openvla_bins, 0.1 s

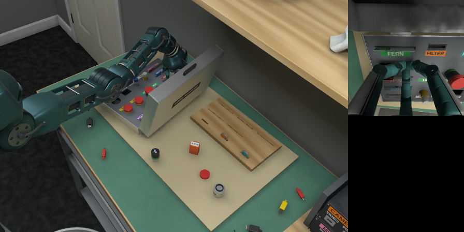R -3 -140 1434, -4 65 76, -94 22 -25, 0, tips 0 -7 152, 6 4 152, -8 5 153. Base. Camera 1900, 1 -67 -75

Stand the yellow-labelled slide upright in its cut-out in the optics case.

128 128 128 128 128 128 0 128 124 129 132 130 130 123 130 130 128 128 128
